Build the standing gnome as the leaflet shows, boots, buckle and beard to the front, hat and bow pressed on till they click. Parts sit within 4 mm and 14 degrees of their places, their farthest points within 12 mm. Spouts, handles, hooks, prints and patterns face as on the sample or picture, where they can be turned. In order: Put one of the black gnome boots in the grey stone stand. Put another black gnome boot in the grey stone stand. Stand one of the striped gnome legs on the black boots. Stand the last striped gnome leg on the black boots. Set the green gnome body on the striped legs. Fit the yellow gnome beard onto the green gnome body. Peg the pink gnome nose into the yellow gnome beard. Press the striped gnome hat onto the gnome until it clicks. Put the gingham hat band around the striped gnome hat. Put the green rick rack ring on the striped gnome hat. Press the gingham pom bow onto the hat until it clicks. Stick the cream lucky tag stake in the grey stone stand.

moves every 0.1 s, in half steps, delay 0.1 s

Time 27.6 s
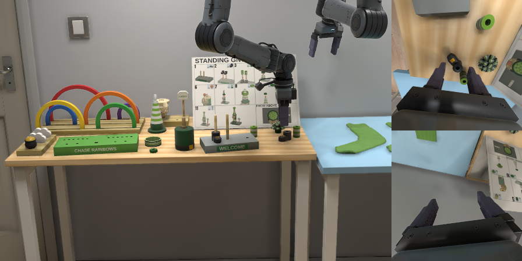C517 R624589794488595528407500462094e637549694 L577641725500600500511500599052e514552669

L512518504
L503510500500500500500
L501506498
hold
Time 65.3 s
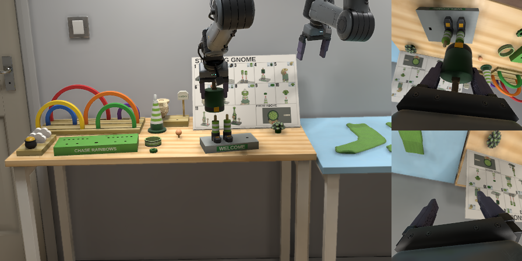C517 R610589779488595528407500462094e622548679 L512608711501586550400501501067e522527600

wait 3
L500500500
hold
hold
L516500499
L528502499
L528506496499502502500
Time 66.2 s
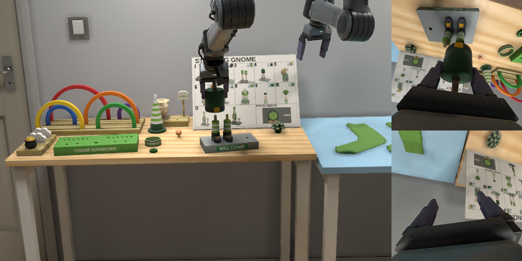C517 R610589779488595528407500462094e622548679 L516608711501586550400501501067e524527600

L518510499
L510514500
L504516501
L500518500
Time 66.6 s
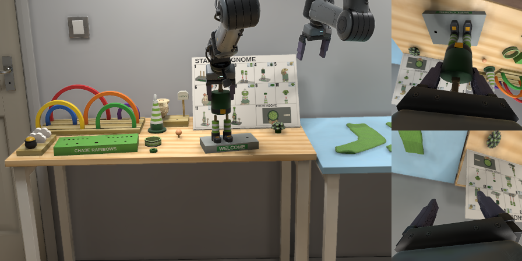C517 R610589779488595528407500462094e622548679 L518611711501587550400500501067e526527601

L498518499
L498518499e505504506
L498520499
L501518498
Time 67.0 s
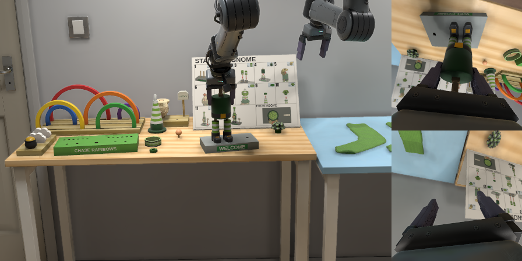C517 R610589779488595528407500462094e622548679 L518616711501586550400500501067e526529602

L501514498
L501508498
hold
hold
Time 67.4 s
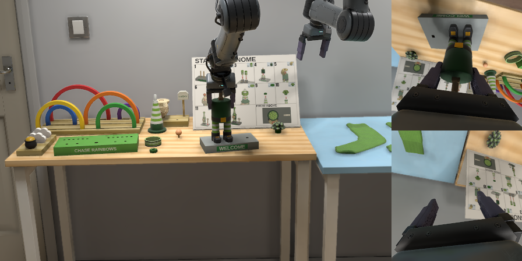C517 R610589779488595528407500462094e622548679 L518617711501586550400500501067e526529603

L501502498500500500511
hold
hold
hold
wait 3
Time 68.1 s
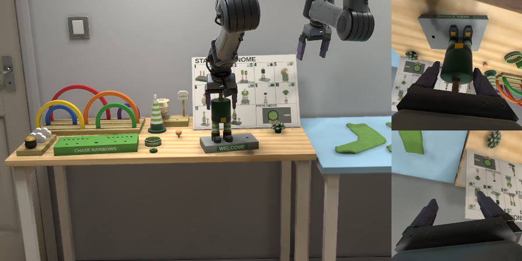C517 R610589779488595528407500462094e622548679 L518618711501587550400500502078e526529603

hold
L499480494
L499458489
L498442483
L497432488500500500508
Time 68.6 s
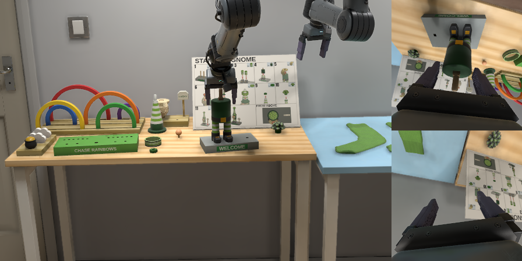C517 R610589779488595528407500462094e622548679 L518610708501587550400500501078e526525599

L485436509
L468450538497500500500
L453466567
L444478585496500499500e480572575
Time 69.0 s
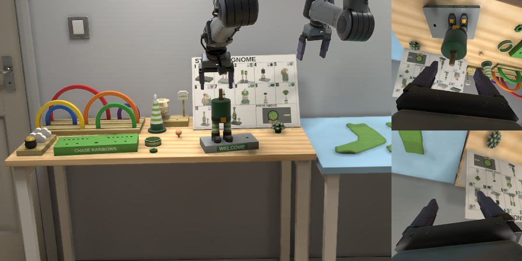C517 R610589779488595528407500462094e622548679 L510598718501587549400500502086e523529602

L440486590494500501500e490578598
L440488593494500501500e503574614
L442494591496502499500e511564625
L442500591496502499500e509552631
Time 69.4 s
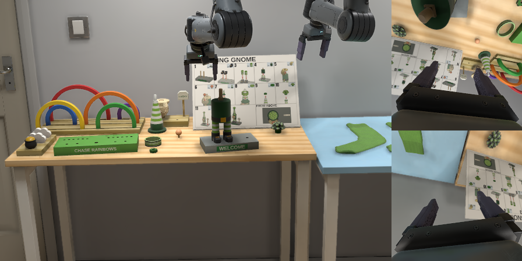C517 R610589779488595528407500462094e623548679 L499596736501589546400500502086e523545626

L440508590494500501500e495540628
L440514590494500501500e475530617
L441522589494500501500
L441530589494500501500
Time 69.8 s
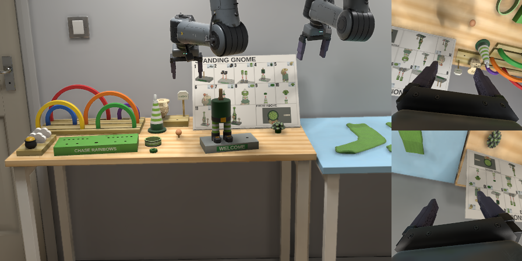C517 R610589779488595528407500462094e622548679 L486599756501591542400500502086e518552652

L444538585494500501500
L445542584
L446548580496500502500
L446552580494502501500
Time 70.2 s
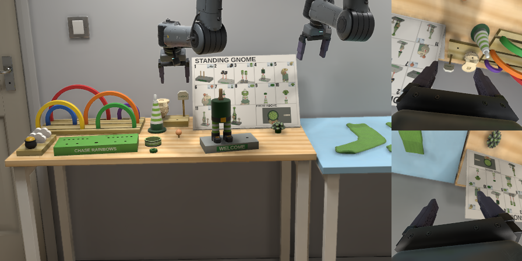C517 R610589779488595528407500462094e622548679 L473610777501593538400500503086e503551671

L447554581
L450552578497500500500
L457550565496500502500
L467544553496500502500
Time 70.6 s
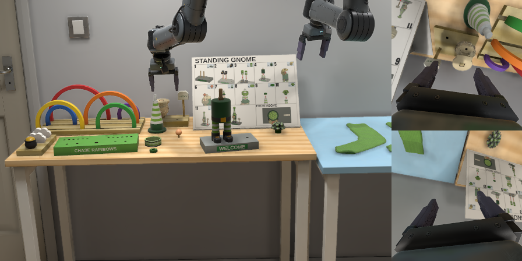C517 R610589779488595528407500462094e622548679 L463620792502594535400500503086e491543691

L480534532
L491524515
L498514503
L499506502
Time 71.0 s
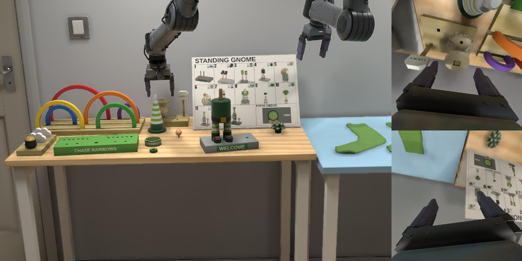C517 R610589779488595528407500462094e622548679 L460625796501594534400500503086e487538700

hold
hold
hold
hold
L502514504
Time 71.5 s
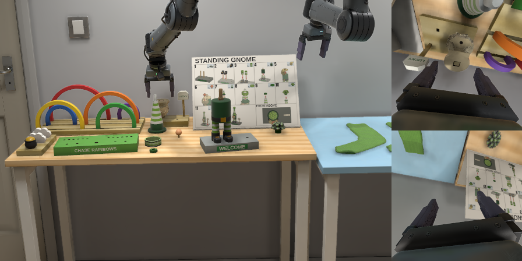C517 R610589779488595528407500462094e622548679 L460626797501594534400500503086e487538700

L503528510
L501528511
L501522508
hold
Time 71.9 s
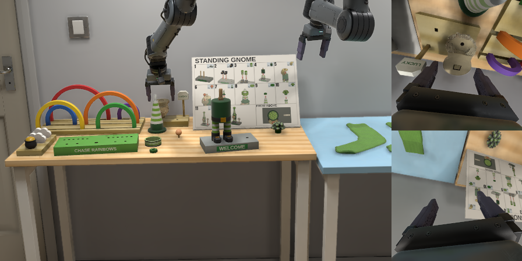C517 R610589779488595528407500462094e622548679 L461632798501594534400500503086e486533707

hold
hold
L500500500500500500472
hold
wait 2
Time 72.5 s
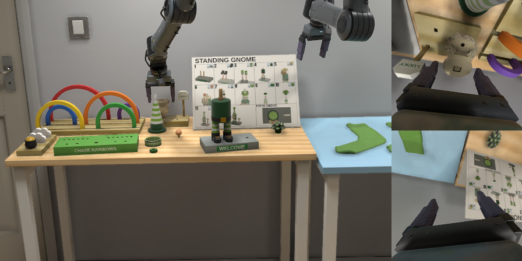C517 R610589779488595528407500462094e622548679 L461632799501594534400500503086e486533707

hold
hold
hold
hold
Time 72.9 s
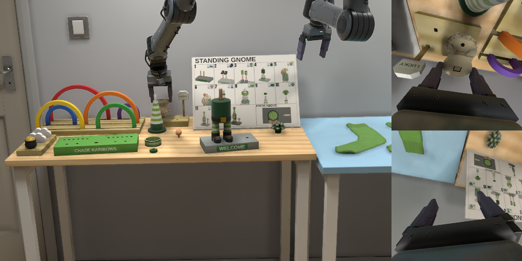C517 R610589779488595528407500462094e622548679 L461632799501594534400500503064e486533707

hold
L500500500500500500490
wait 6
L500484500
L500468500
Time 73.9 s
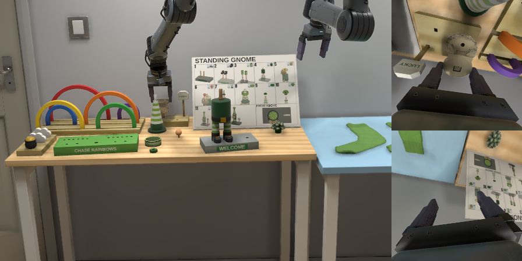C517 R610589779488595528407500462094e622548679 L461630799501594534400500503064e486534706

L502458494
L507454488
L519448466500498500500
L532440446500494500500
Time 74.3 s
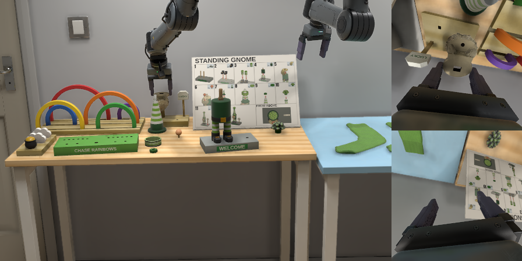C517 R610589779488595528407500462094e622548679 L462621797501594534400500503064e489541695

L540440429500494500500
L543442425500494500500
L544446420498494499500
L547452417498494499500
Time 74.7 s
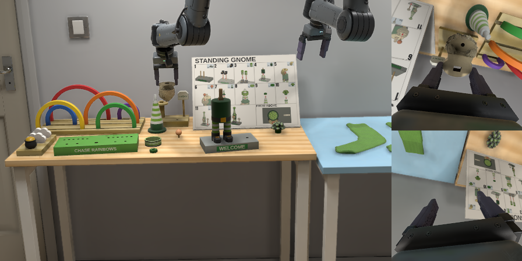C517 R610589779488595528407500462094e622548679 L471608781499594535400499498064e501550676

L549460417500494500500
L551466415500494500500
L553472412500494497500
L553478409
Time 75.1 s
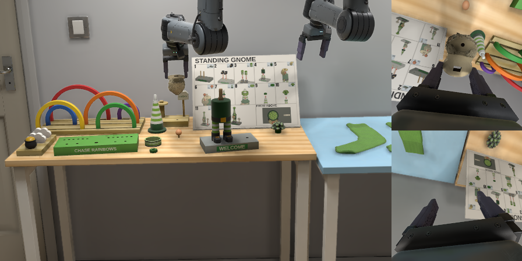C517 R610589779488595528407500462094e622548679 L481599762497594534400499493064e513552658

L553484409500494500500
L553486409500494500500
L551486408500494500500
L553486409498494499500
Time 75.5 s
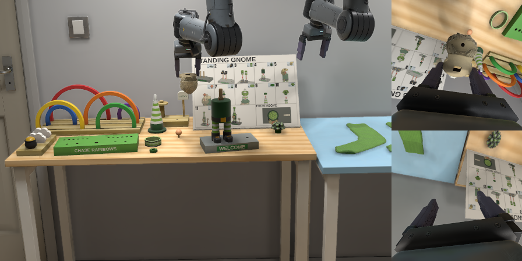C517 R610589779488595528407500462094e622548679 L494595740496594534401500488064e517548634

L549486411500496500500
L549488417500496500500
L542494429500496500500
L535500446
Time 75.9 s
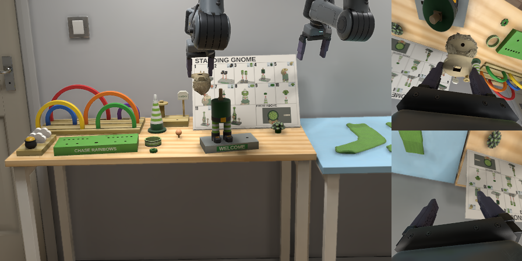C517 R610589779488595528407500462094e622548679 L503592723494594534401499485064e496537613

L523506464
L514512478
L509508489
L502504494
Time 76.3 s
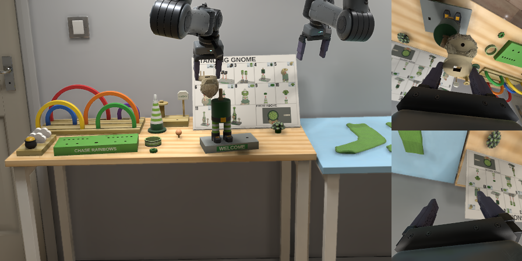C517 R610589779488595528407500462094e622548679 L507594716494594534401500485064e480531612

hold
hold
hold
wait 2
L518500496
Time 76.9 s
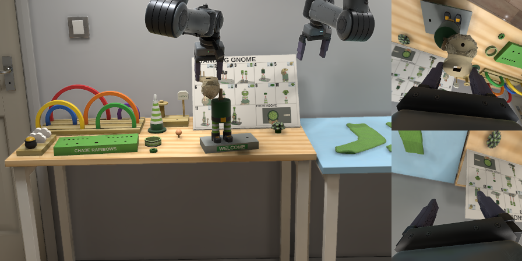C517 R610589779488595528407500462094e622548679 L507594715494594534401500485064e479531612

L533500490
L533500487500498500500e422492561
L539500485e444502568
L535506484e458506567
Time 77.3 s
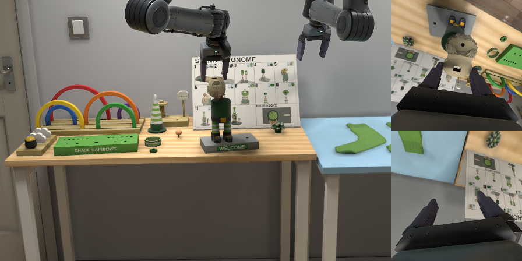C517 R610589779488595528407500462094e622548679 L515594713495594534401500484064e464530626

L516512489e476504544
L512516491
L508518496
L503518500
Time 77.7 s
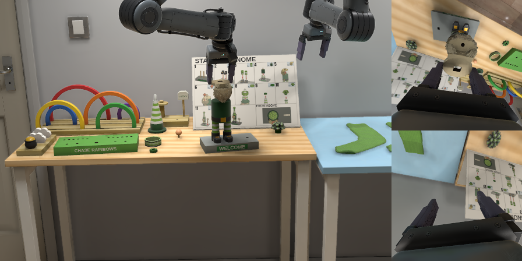C517 R610589779488595528407500462094e622548679 L518597711494594534401500484064e461531631

L500520500
L500528500
L500540500
L501542498
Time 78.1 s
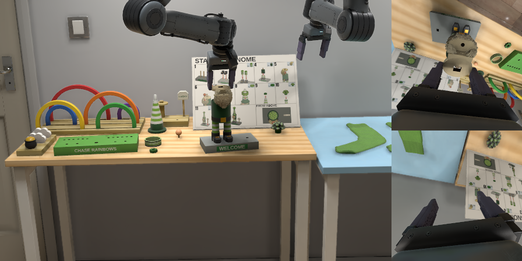C517 R610589779488595528407500462094e622548679 L518605711494594534401500484064e465532627

L500534497
L500524500
L500518500
L500512500
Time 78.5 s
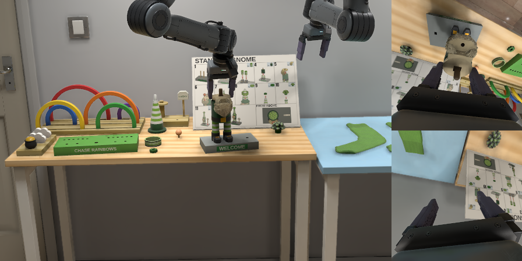C517 R610589779488595528407500462094e622548679 L518610711494594534401500484064e467533626

hold
hold
L500502500500500500510
hold
hold
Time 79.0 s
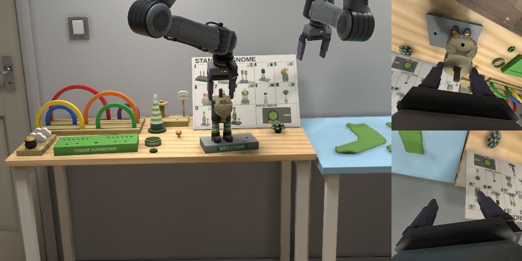C517 R610589779488595528407500462094e622548679 L518610711494594534401500484073e467533626

hold
hold
hold
L501480496
L502460494500500500466
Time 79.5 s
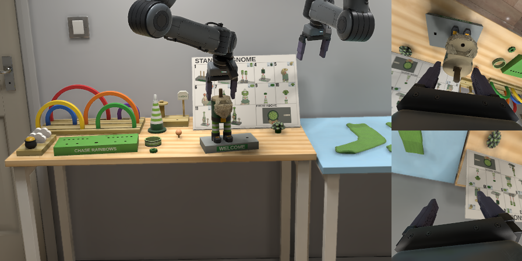C517 R610589779488595528407500462094e622548679 L518607711494594534401500484074e467533626

L502446504
L502446520
L498474549
L490508575
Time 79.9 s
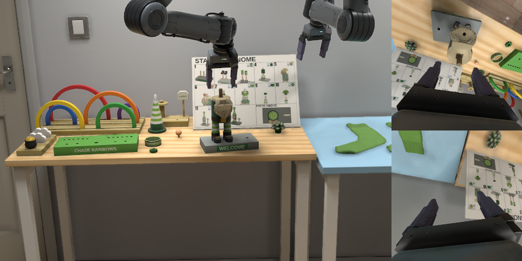C517 R609589779488595528407500462094e622548679 L518599716494594534401500484064e467534629

L472538575503502500500
L449558562
L433572544
L428576530
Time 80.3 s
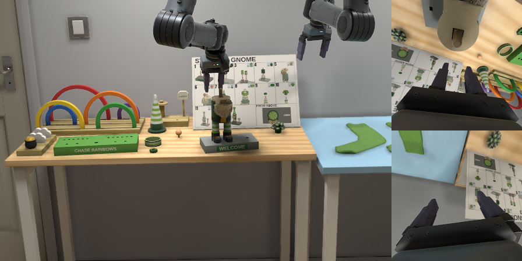C517 R610589779488595528407500462094e622548679 L506613731495593535401500485040e487542625

L426576521
L425576515503500500500
L425576512
L426576511502500501500
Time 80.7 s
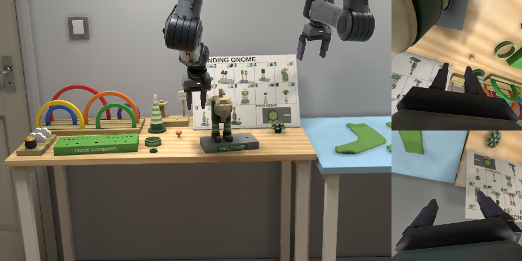C517 R610589779488595528407500462094e622548679 L490630734495593536401500485040e489544630

L436568514
L449560514
L467544510
L482528507
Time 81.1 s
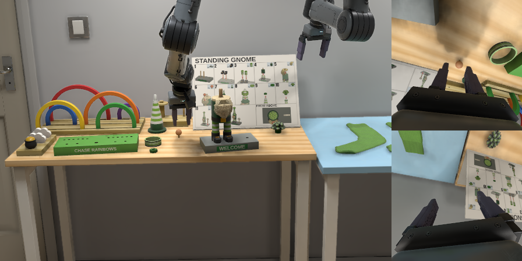C517 R610589779488595528407500462094e622548679 L481641737494593537401500485040e487546638

L495516504
L498508503
hold
hold
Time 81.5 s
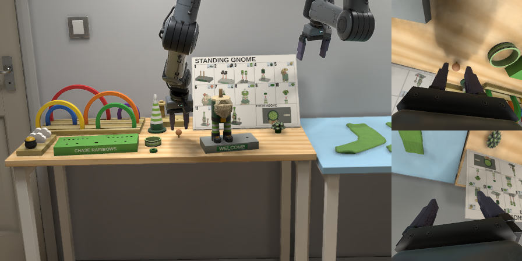C517 R610589779488595528407500462094e622548679 L480643737494593537401500485040e487547639

hold
L499512504
L498524509503502500500
L500528513
L499528512500500500500
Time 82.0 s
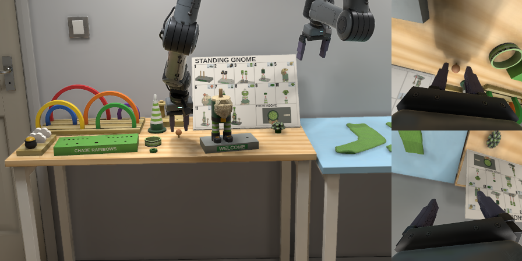C517 R610589779488595528407500462094e622548679 L479647739495592538401500486040e488548642

L498522509
L498514506
L499508502
hold
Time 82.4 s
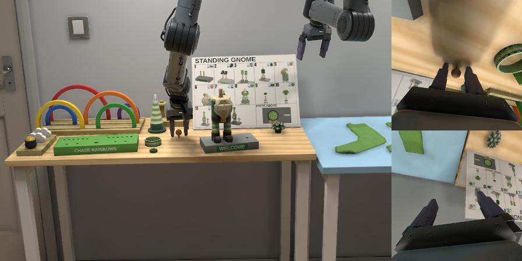C517 R610589779488595528407500462094e622548679 L479651740495593537401500485040e488548646

hold
L500500500500500500460
hold
hold
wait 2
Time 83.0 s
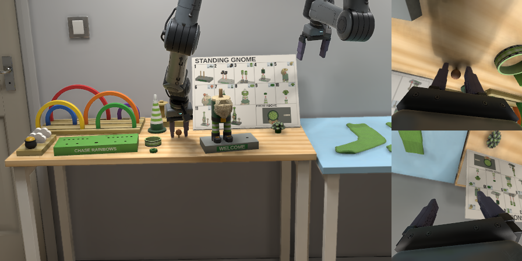C517 R610589779488595528407500462094e622548679 L479651740495593537401500485034e488548646

hold
hold
hold
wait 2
L500484500
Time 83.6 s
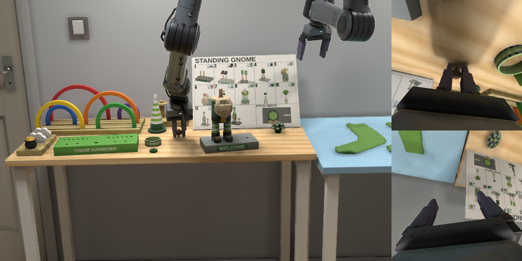C517 R610589779488595528407500462094e622548679 L479651740495593537401500485022e488548646

L501468498
L505458484
L510454467e489484449
L513446447
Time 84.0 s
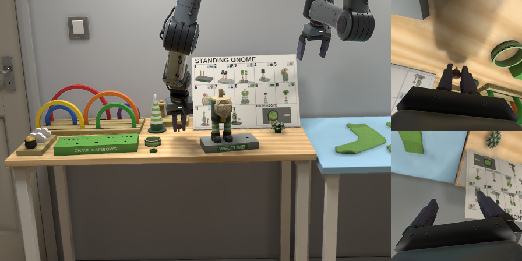C517 R610589779488595528407500462094e622548679 L480642737495593537401500485022e487546638

L519436434
L522434426
L522432426
L521432428
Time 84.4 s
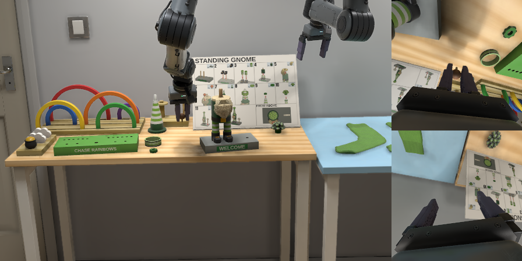C517 R610589779488595528407500462094e622548679 L485628722495593537401500485022e485538620

L524432427
L528434428500498500500
L536434431
L548438438
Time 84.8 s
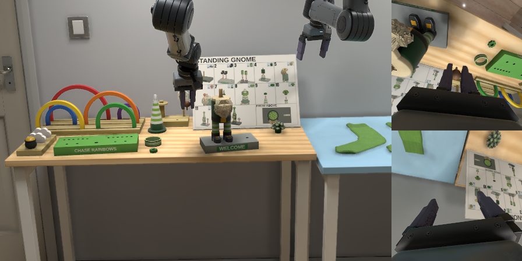C517 R610589779488595528407500462094e622548679 L491613706495593537401500485022e484526603

L560446445
L575458459
L581472474
L572492485
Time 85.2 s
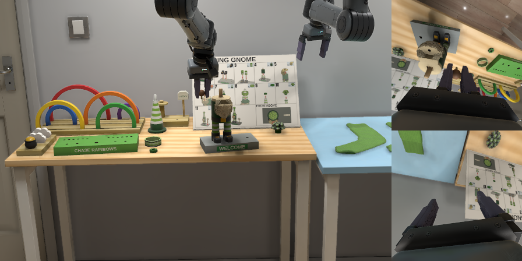C517 R610589779488595528407500462094e622548679 L506603697495593537401501485022e490519595

L556506490
L535512491
L517512491
L506508495
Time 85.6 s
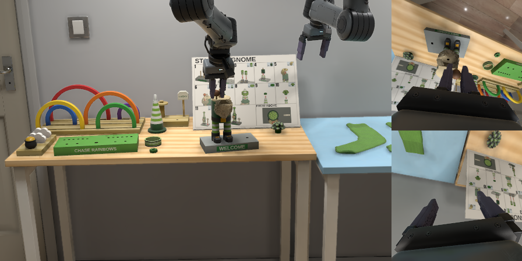C517 R610589779488595528407500462094e622548679 L515605694494593537401500485022e497520594

L502504497
hold
hold
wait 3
L515502504
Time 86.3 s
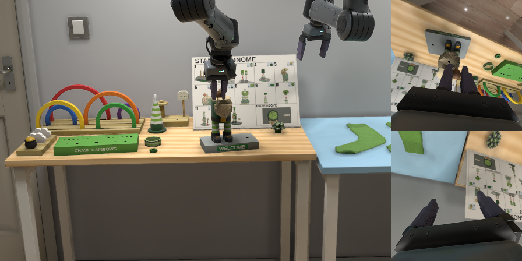C517 R609589779488595528407500462094e622548679 L515606694494593537401500485022e497520594

L529504505
L528508506
L516512505499498502500
L506516502
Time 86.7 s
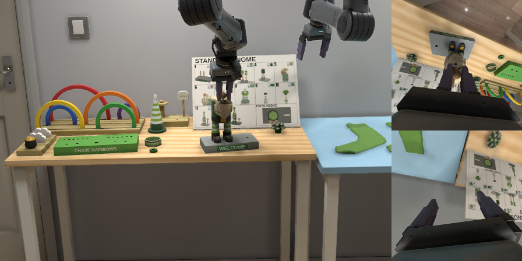C517 R609589779488595528407500462094e622548679 L520607695494593537401500484022e503523595

L503516500
L500512500
L500508500503500500500
L500508497510500503500
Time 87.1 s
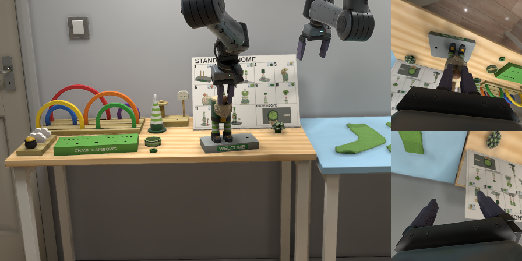C517 R610589779488595528407500462094e622548679 L520610695494593537401500484022e503524596

L501510493518502503500
L502512491520500503500
L499512494516500502500
L501514498509500502500
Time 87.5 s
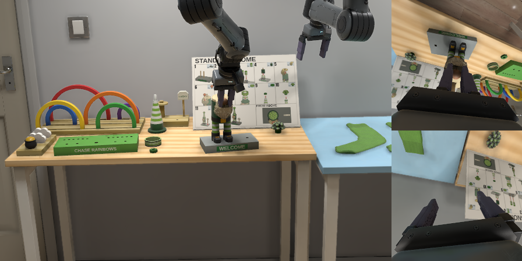C517 R610589779488595528407500462094e622548679 L521612694492587549401500484022e501521593

L500518500504500501500
L500520503
L500522503
L500524503
